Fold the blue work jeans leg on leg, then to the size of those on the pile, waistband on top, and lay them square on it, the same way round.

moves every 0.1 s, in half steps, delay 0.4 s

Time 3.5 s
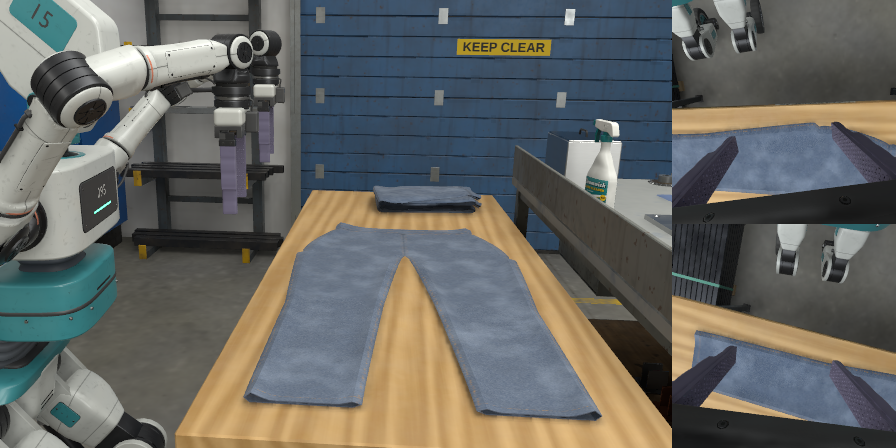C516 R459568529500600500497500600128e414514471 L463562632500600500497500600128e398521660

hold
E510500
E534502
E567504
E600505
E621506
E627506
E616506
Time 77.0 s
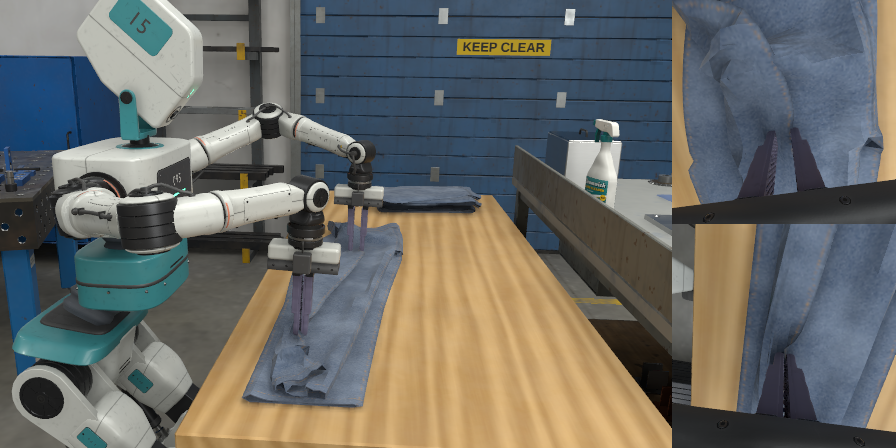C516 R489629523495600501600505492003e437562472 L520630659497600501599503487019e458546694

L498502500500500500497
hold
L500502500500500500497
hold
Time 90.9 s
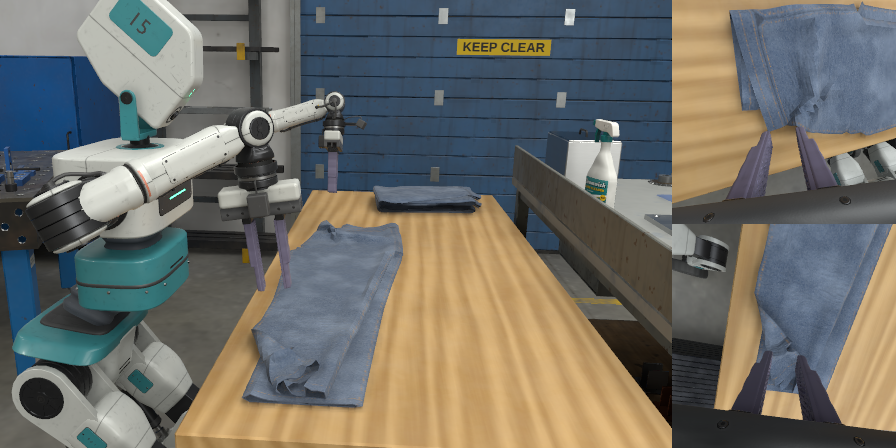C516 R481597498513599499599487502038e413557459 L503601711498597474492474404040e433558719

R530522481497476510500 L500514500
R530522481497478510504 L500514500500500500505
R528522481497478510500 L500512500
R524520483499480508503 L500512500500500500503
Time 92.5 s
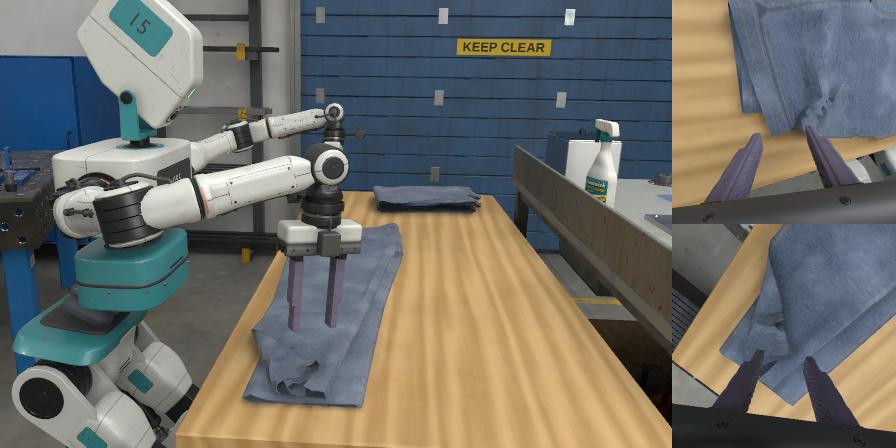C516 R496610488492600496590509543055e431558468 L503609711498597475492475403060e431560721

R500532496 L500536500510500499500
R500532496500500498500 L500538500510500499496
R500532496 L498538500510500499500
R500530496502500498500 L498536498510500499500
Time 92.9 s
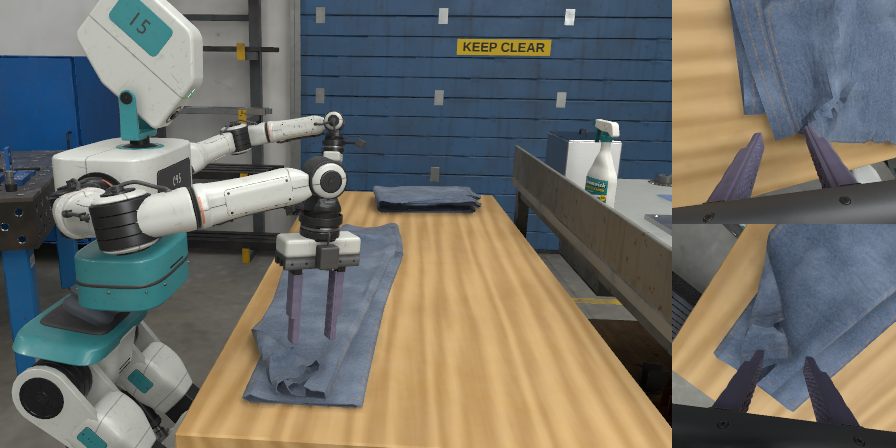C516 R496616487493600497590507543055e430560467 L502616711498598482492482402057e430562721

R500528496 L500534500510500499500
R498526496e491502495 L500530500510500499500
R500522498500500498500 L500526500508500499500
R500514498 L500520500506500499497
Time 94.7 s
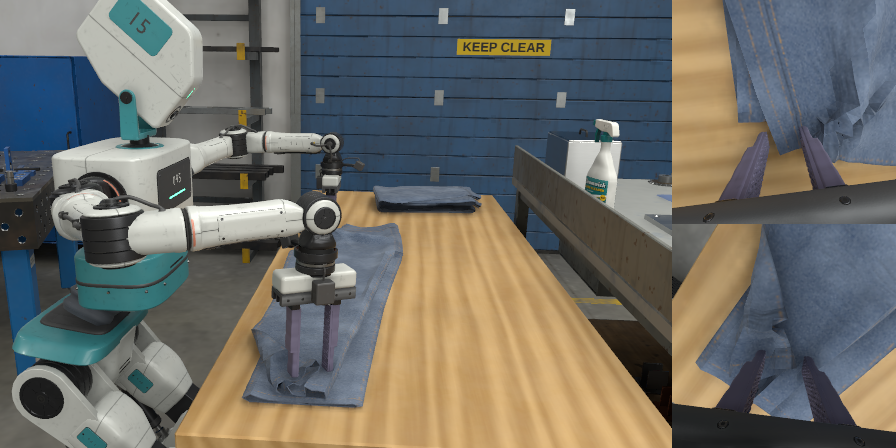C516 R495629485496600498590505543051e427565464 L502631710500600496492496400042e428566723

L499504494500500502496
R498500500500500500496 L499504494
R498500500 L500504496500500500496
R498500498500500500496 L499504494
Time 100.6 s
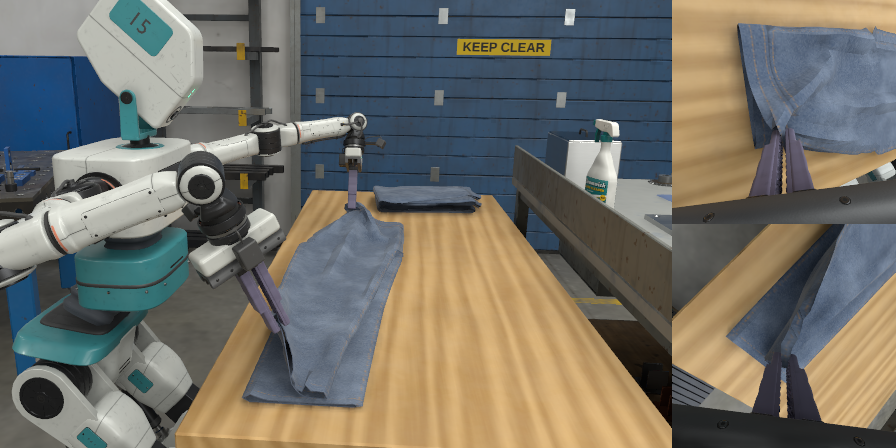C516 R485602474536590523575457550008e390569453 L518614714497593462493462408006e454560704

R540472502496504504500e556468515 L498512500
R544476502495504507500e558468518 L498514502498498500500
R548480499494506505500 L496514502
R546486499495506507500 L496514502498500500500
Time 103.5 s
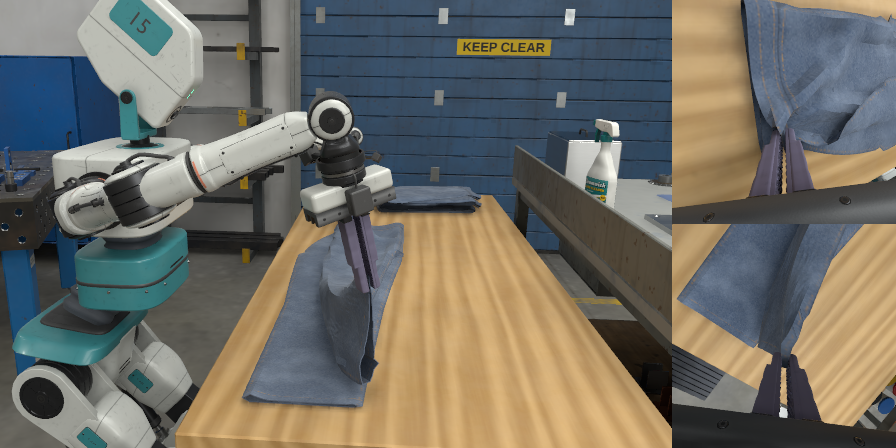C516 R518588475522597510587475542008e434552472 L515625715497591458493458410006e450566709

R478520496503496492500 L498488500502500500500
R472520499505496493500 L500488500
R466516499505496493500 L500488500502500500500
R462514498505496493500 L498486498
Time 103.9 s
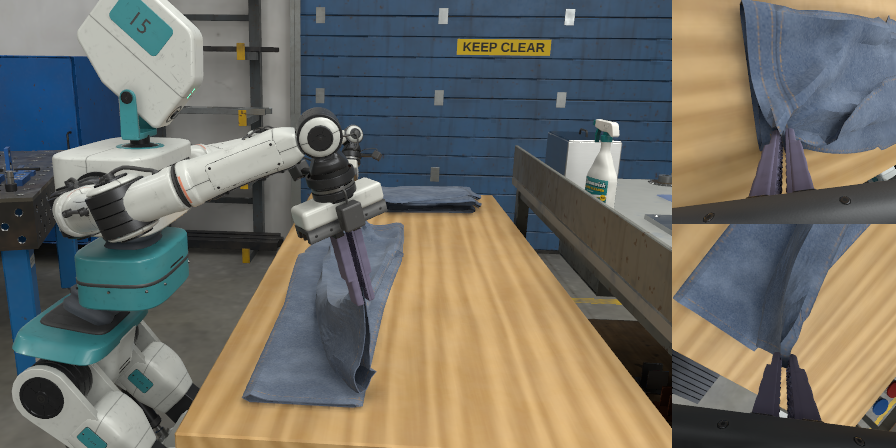C516 R516593474526596513585471544008e428556467 L515623715497591459493459409006e450565709

R458512498503496494500 L498486500
R458512500503496494500 L498486500502500500500
R456512500505498493500 L498486500
R456514500505498493500 L496486500
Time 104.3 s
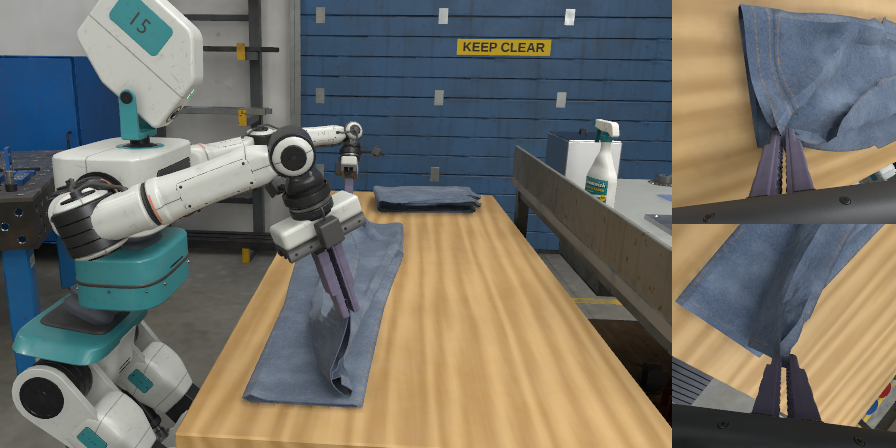C516 R510597474531594516582465545008e418561461 L515620715497592460493460409006e449564709

R456516500505498493500 L496486500
R458518500505498493500 L498486500502500500500
R460522500503498494500 L498486500
R462522498503498494500 L496486498
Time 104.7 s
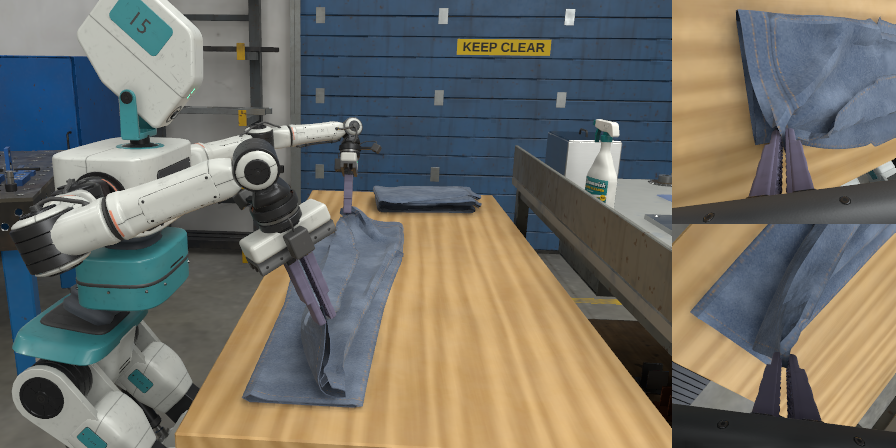C516 R501600473536591520579459546008e406565456 L514617715497592461493461408006e448562710

R462522500504498496500 L496486500
R464522500504498496500 L496486500
R468522499504498496500 L496488500502500500500
R470522499504498496500 L494490501
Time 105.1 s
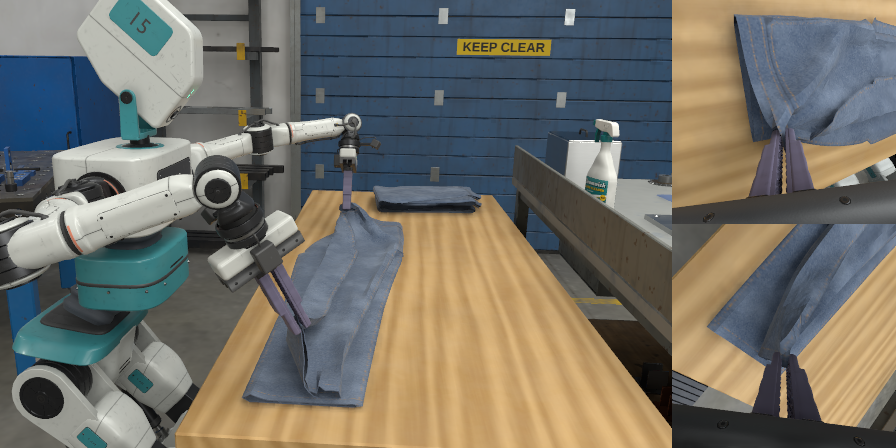C516 R491604473541588523576453545008e393569453 L514614714497592462493462408006e447561711

R472522501504498496500 L496490500
R474520501 L496492500
R478516500502500498500 L496492500
R482512502502500498500 L498492500
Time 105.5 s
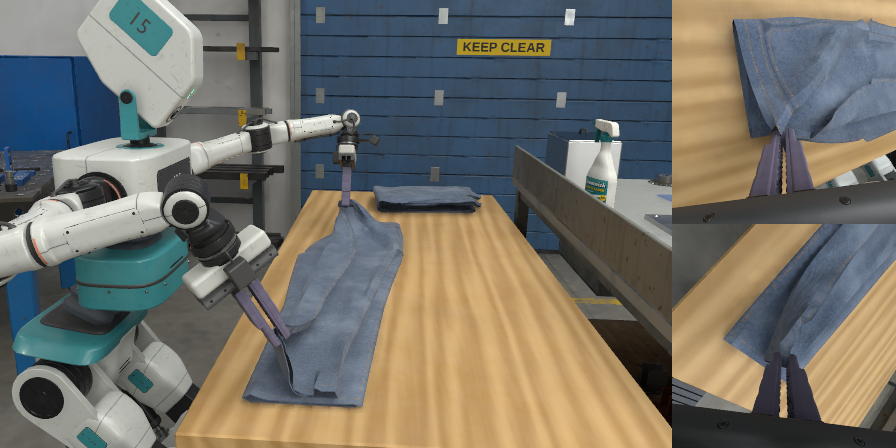C516 R484609473544586526573449545008e381571453 L513612714497593462493462408006e446560711

R490508501502500500500
L500498500
hold
hold
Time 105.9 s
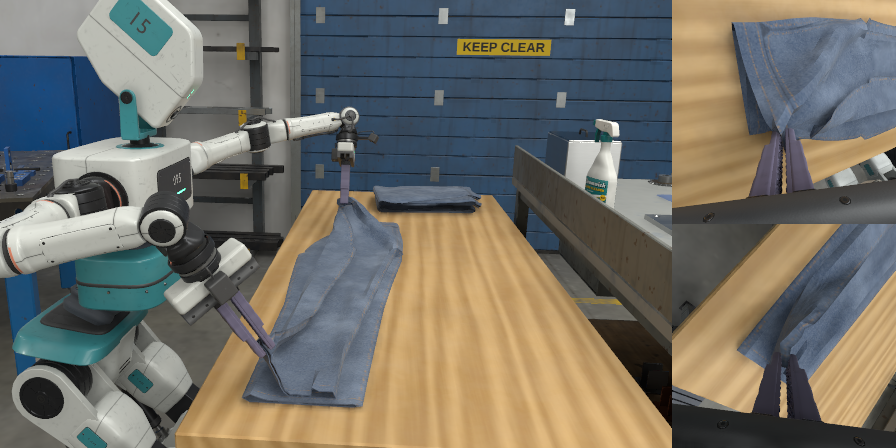C516 R478613473546584528571446545008e373572454 L512610714497593463493462408006e445559712

hold
hold
hold
hold
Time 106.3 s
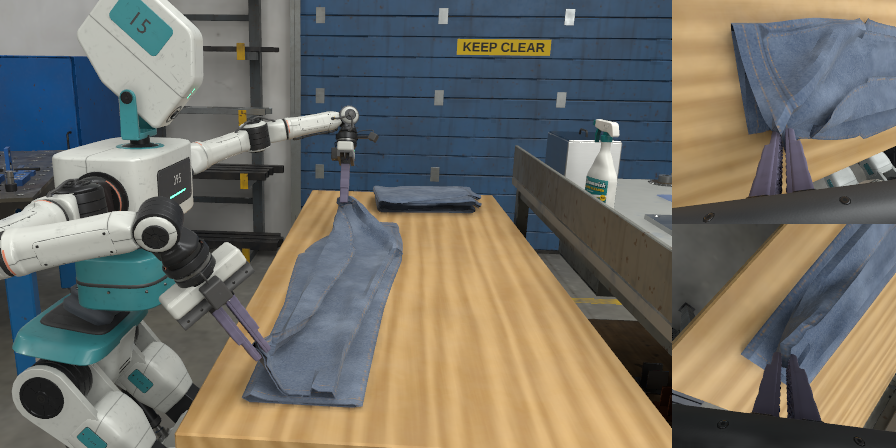C516 R477614473546584528571446544008e372572455 L512609714497593462493462408006e445559712

L502510502500500500490
L504520502
L506528501
L506532503
L508534503
L508536503
L506536503
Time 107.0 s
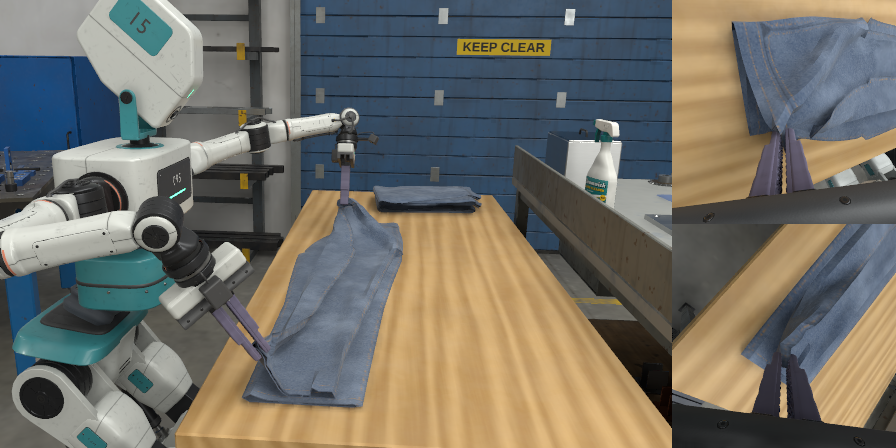C516 R477614473546584528571446544008e372572455 L512612714497593462493462408006e445560712

L506534503
L506530501
L506524501
hold
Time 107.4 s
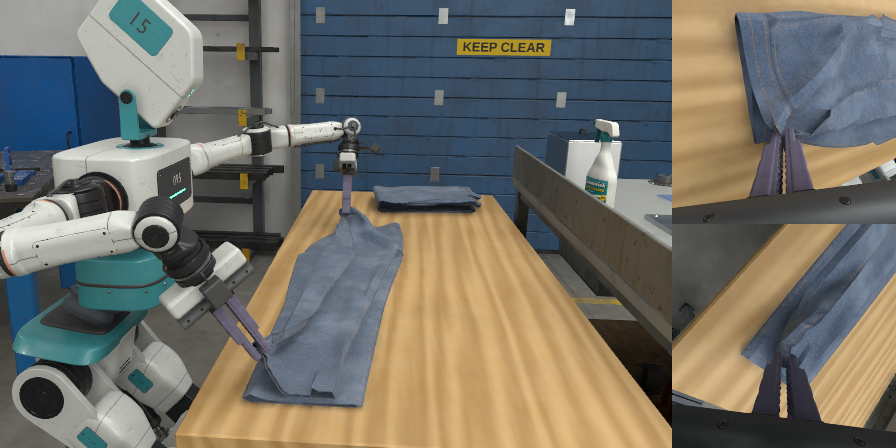C516 R477614473546584528571446544008e372572455 L514619715496593462493462408005e447563711

L502502500
hold
hold
hold
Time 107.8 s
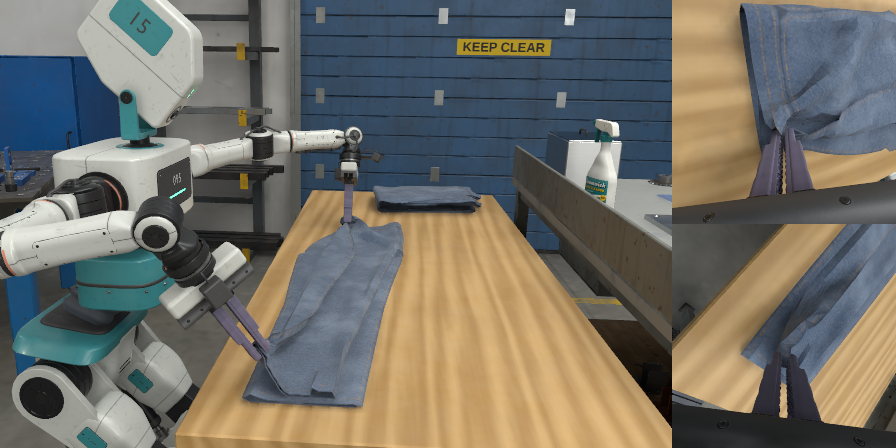C516 R477614473546584528571446544008e372572455 L515626715497593462493462408005e448565711

L500500500500500500525
hold
hold
hold
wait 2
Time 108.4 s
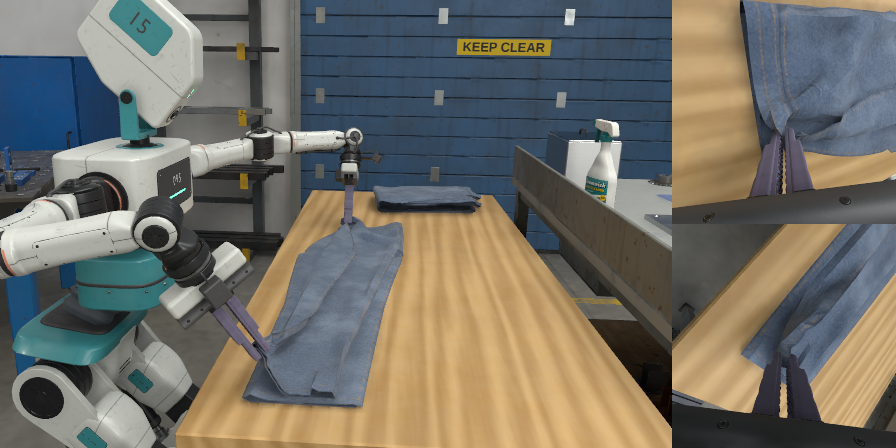C516 R477614473546584528571446544008e372572455 L515626715497593463493462408005e448566711

L500498500500498500500
L501486506502490502500
L501474510504482504500
L501466510506478503500
L501464510507478505503
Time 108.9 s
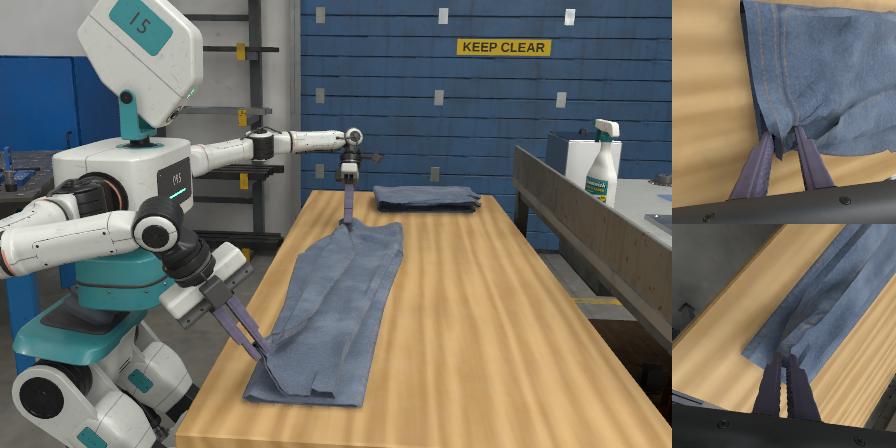C516 R477614473546584528571446544008e372572455 L515626715497593463493462408030e448566711

L501464508507476505500
L501466506507476505504
L500470502505476506500
L502476496505474506505e488478503
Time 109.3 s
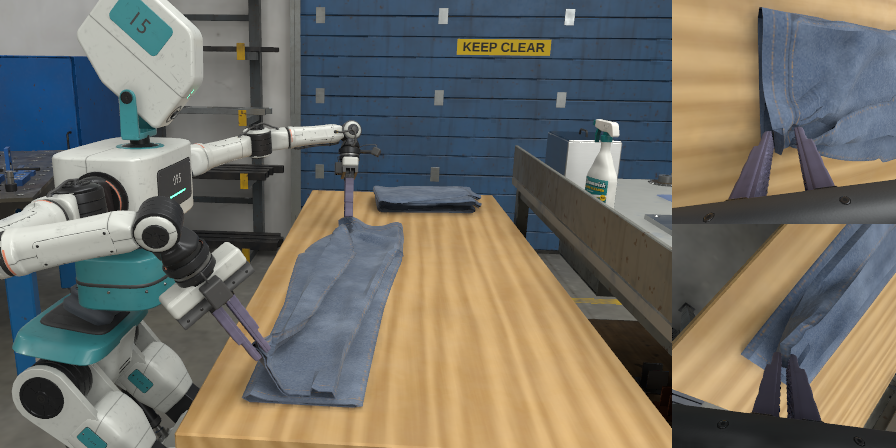C516 R477614473546584528571446544008e372572455 L515620717500594466506466406030e447563712

L502478484507474505500e485482508
L503478472507474505500
L504480459507474505500
L503482449507472505504
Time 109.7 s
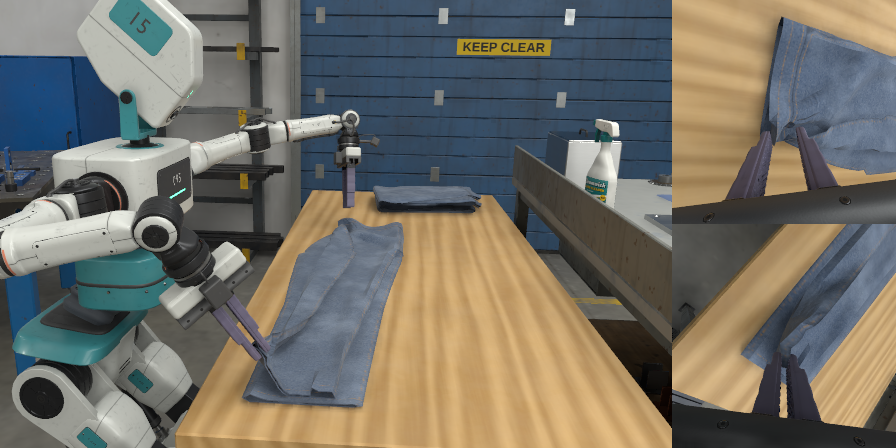C516 R477614473546584528571446544008e372572455 L515613718501595470525470408035e445560712

L504482437507472505500
L503486433507472507500
L505488429507472507500
L505490429505472506503
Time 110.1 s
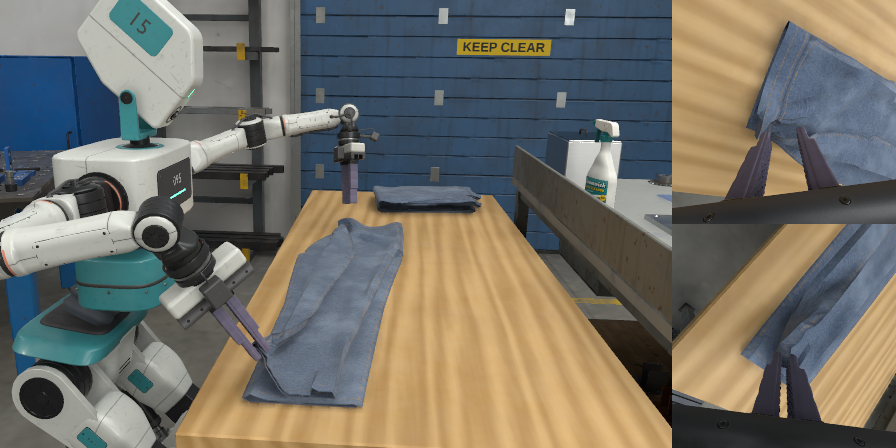C516 R477614473546584528571446544008e372573455 L516609711503597475544476413039e442557714

L503494433505472506500
L502498440507472505500
L502500443507472505500e515482484
L503502447507472507503e516480480
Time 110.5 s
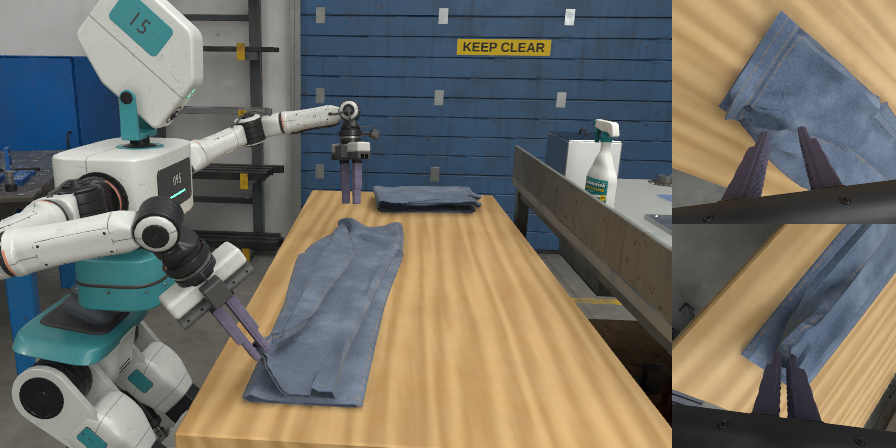C516 R477614473546584528571446544008e372573455 L517606696503598482562484423042e441555714

L503504447507472507500
L505506447505472506500
L503508449505474506500
L503508451507474505500
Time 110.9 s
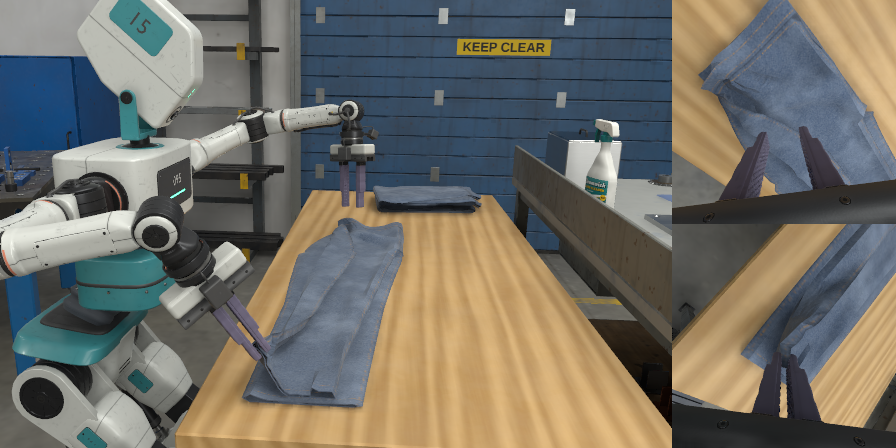C516 R477614473546584528571446544008e372572455 L518605683503599487578490438045e444552711

L503510453507474505500
L504510455505474506504
L502512460505476506500
L502512462507476505500
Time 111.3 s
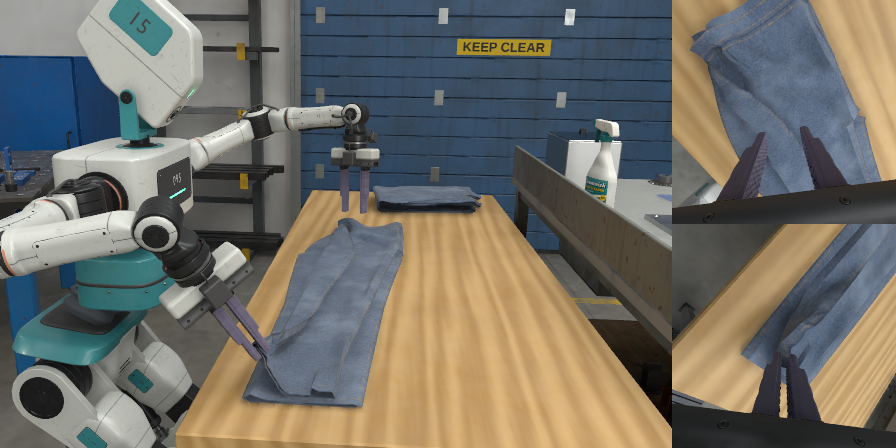C516 R477614474546584528571446544008e372572455 L518607672500600492589497455045e449549706

L502510464507476505500
L501510468504478504505
L501512474504480504500
L500510478504482504500
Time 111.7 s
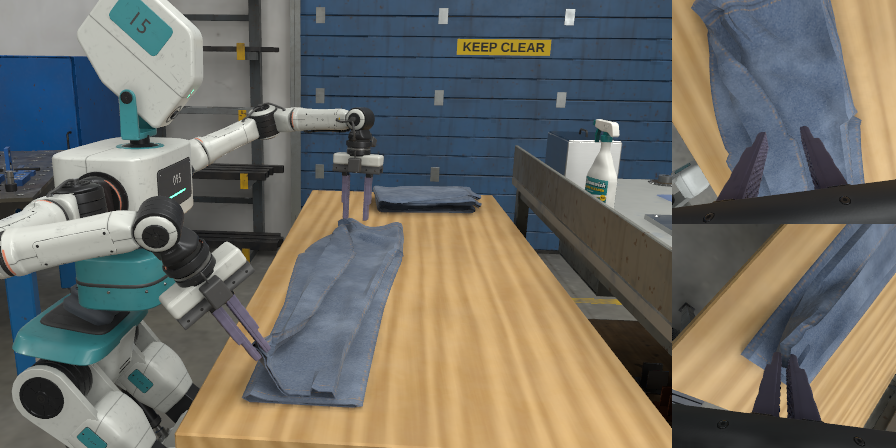C516 R477614473546584528571446544008e372572455 L519609662497600497596502473045e454547700

L501506486502488504500
hold
hold
hold
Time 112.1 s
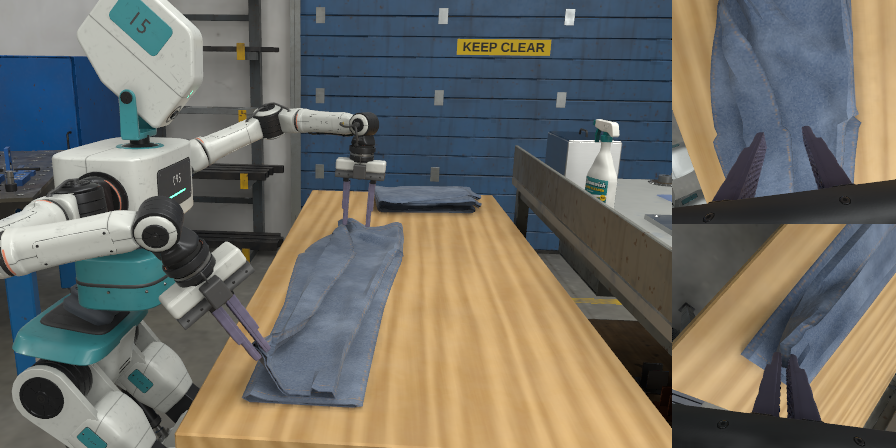C516 R477614474546584528571446544008e372572455 L520611656494600500599506489050e458546694

L500506496
L497516492500500498500
L495524490
L495528488500500498500
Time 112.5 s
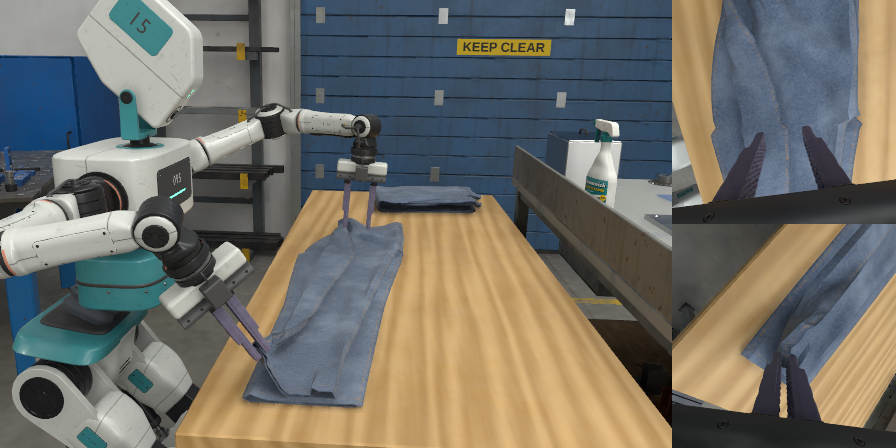C516 R477614474546584528571446544008e372572455 L519612655493600500599507493050e460546692

L494532484
L494534484500500498500e502504500
Re500506502 L494534484
L496532484500500498500
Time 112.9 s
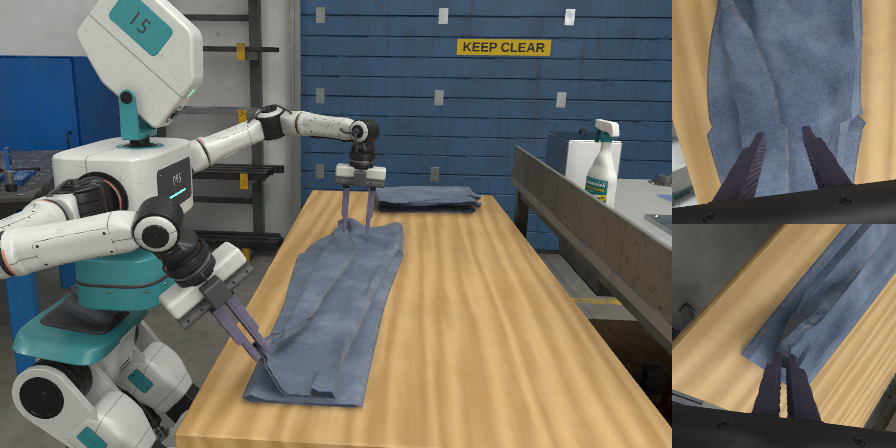C516 R477614473546584528571446544008e372572455 L519616653494600500600506493050e460547693

L496532484
L495528486500500498500
L495524488
L497520490
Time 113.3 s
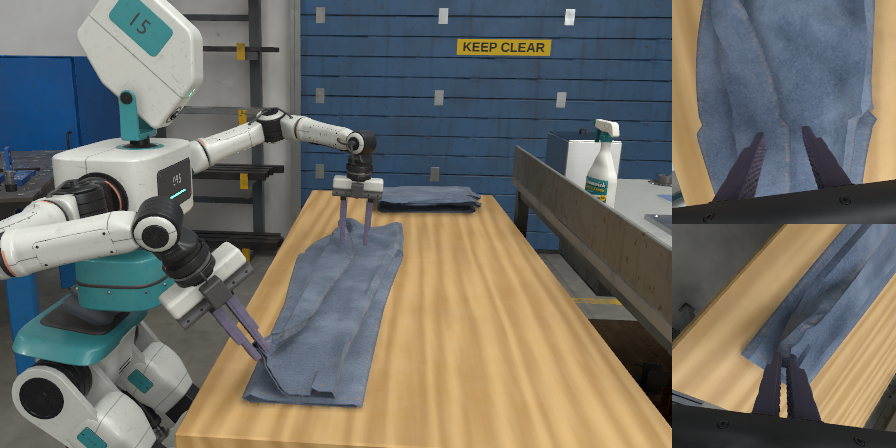C516 R477614473546584528571446544008e372573455 L518623649495600501600505493050e460549693

L499512494500500498500
hold
hold
hold
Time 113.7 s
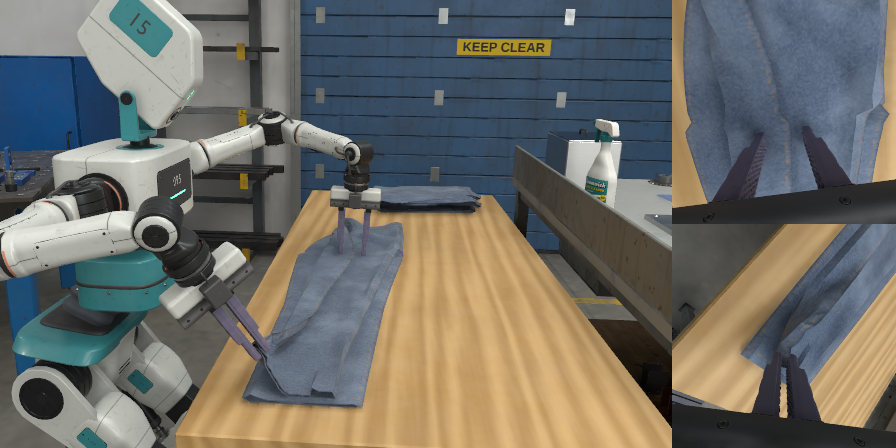C516 R477614473546584528571446544008e372573455 L517629647496600501600504493050e461551693

L498502500498500500496
L494502501
L494502501
L494500501
L494502501500500500496
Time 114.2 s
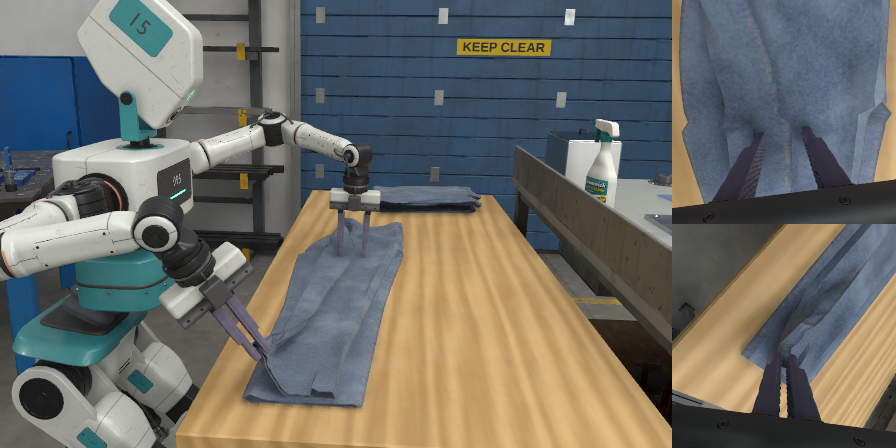C516 R477614473546584528571446544008e372573455 L517630646497600501600503493050e461551693

L494502501
L496502500500500500496
L494502501
L494500501500500500496
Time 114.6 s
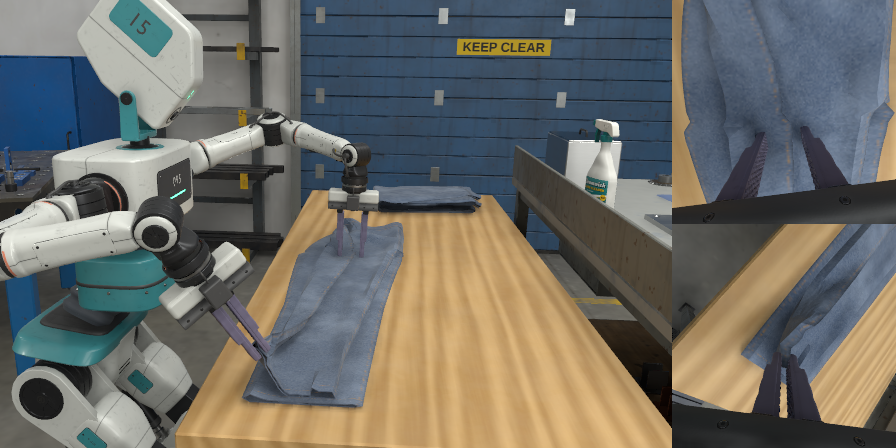C516 R477614473546584528571446544008e372573455 L516630646497600500600503493046e460552694

L494502501
L496502500500500500496
L494502501
L494502501500500500496
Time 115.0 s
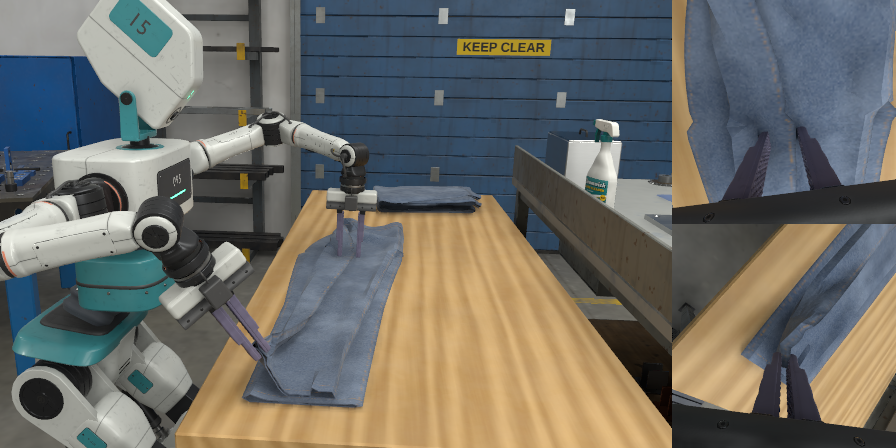C516 R477614473546584528571446544008e372573455 L515630646497600500600503492038e460551694

L494502501
L498500500500500502496
hold
L500502500500500500496
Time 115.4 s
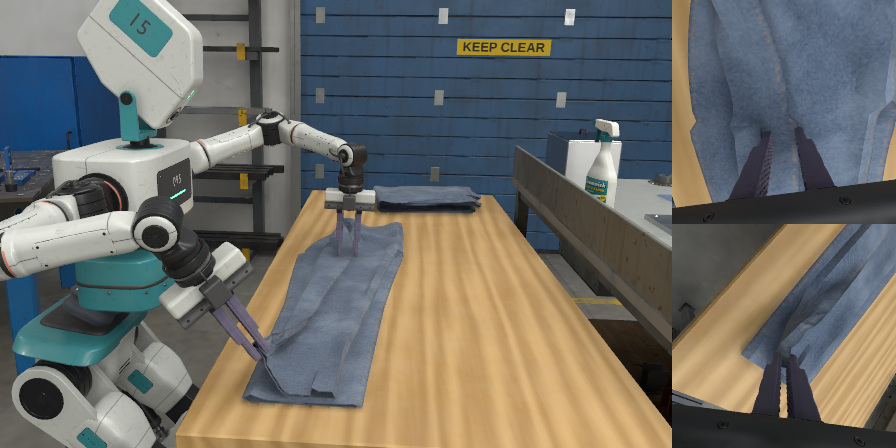C516 R477614473546584528571446544008e372573455 L513630647497600500600503492030e459551695

hold
L500502500500500500496
hold
L498502500500500500496
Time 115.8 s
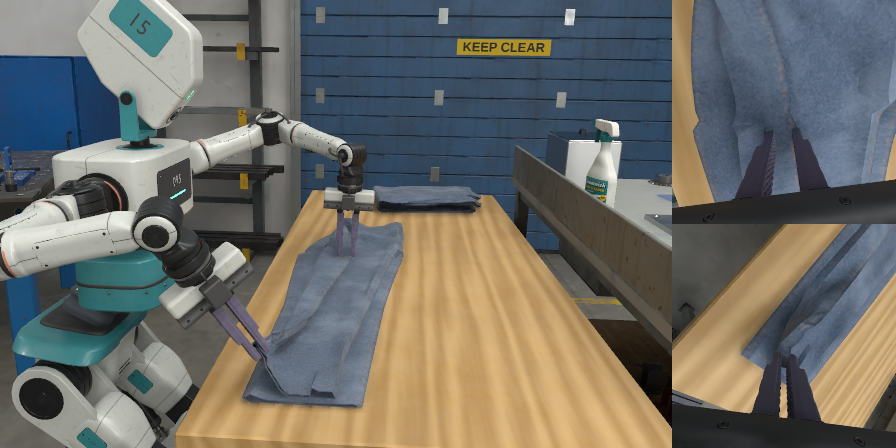C516 R477614473546584528571446544008e372573455 L513629647496600500600504492023e459551695

hold
L500502500500500500497
L500502500
L500502500500500500497
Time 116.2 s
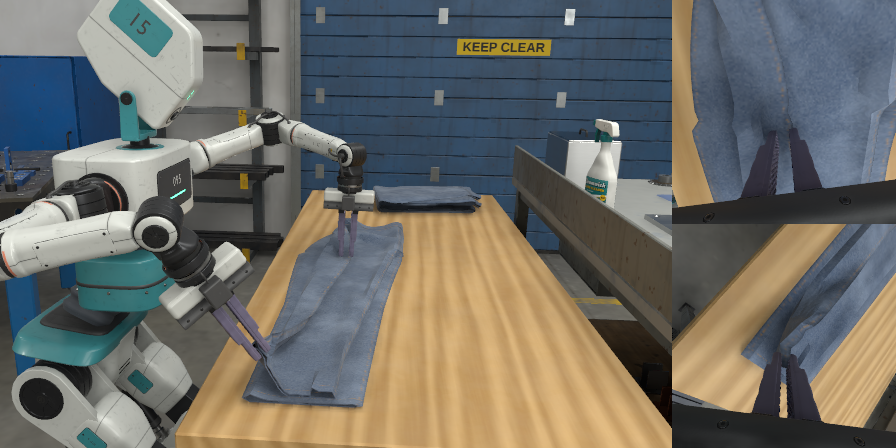C516 R477614473546584528571446544008e372573455 L513630647496600500600504492016e459551695

hold
hold
hold
hold
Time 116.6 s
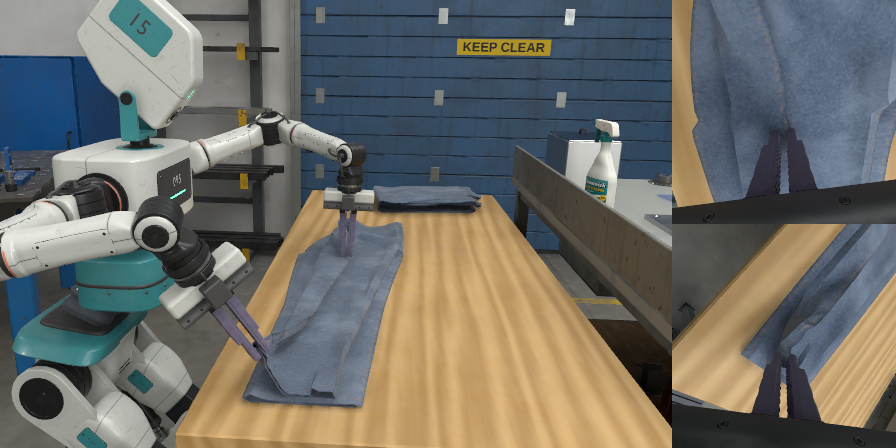C516 R477614473546584528571446544008e372573455 L513630646497600500600503492009e459551695

R500500498 L498496502
R498502498 L496488502500500498500
L494480503500500496497
R496502500 L494474503501500494500
R496502500502500498500 L492470501501500494500
R496504498 L488470501499500494500e483482514
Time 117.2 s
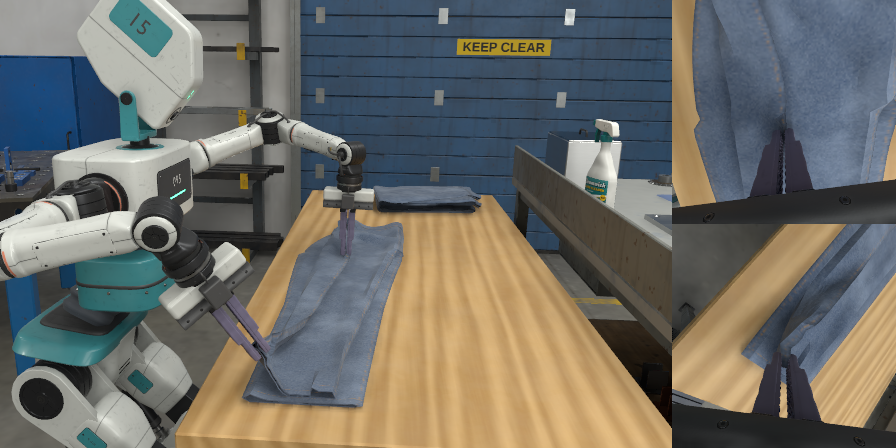C516 R477614473546584528571446544008e372573455 L512628646497600500600503492004e459551696

R496504498e496502502 L486472501499500492506
R496504500e496504502 L482474502499500492500
R496506500e496508502 L478478502499500490500
R496504498e494502501 L476482504499500488500
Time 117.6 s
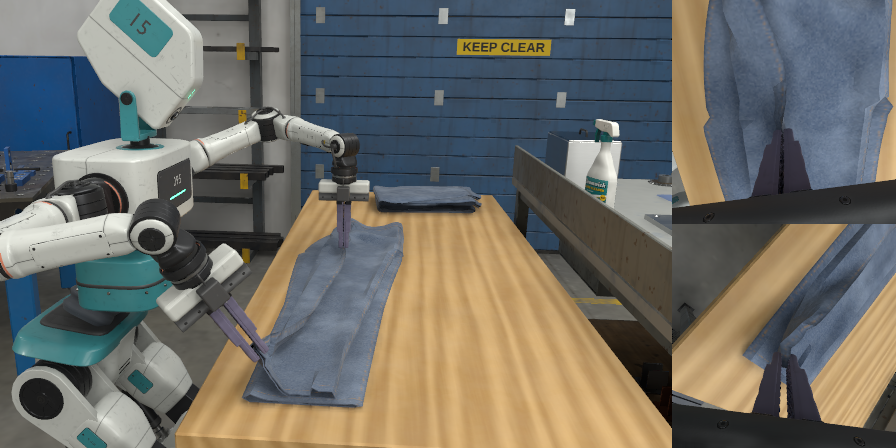C516 R476615473547583529571445544008e371573455 L511623647501600500600499492002e456549698

R496504498 L472488505499500490500
R496506500 L470490505499500490500
R498506500500500498500 L468492503499500488500
R496506498 L468492503499500488500
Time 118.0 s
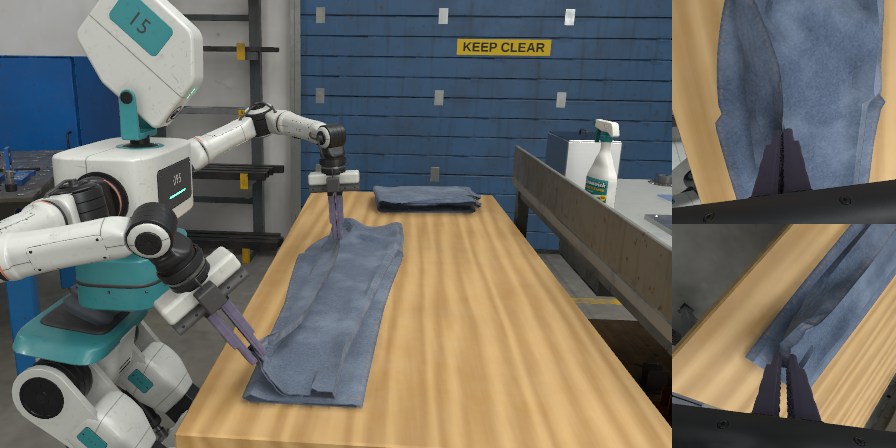C516 R475616473547583529571445544008e370574455 L506617647509600499599491492003e451546702

R496504498 L468494505499500488500
R498506500502500500500 L470498505499500488500
R498506500 L470502503499500488500
R498506498 L472506503499500490500
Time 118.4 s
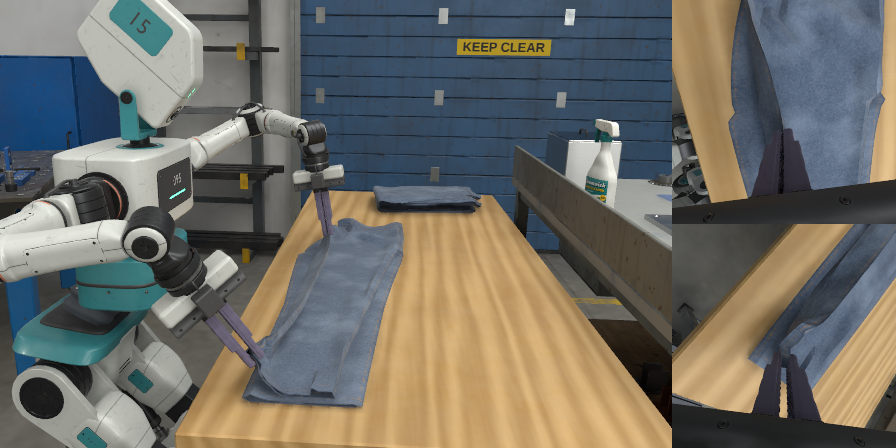C516 R474617473548583529570444544008e368574456 L500615648518598499598482492003e444547709

R498506500 L474510505499500490500
R498506500500500498500 L476514504499500490500
R498506498 L478514504501500490500
R498504498 L482516504501500490500
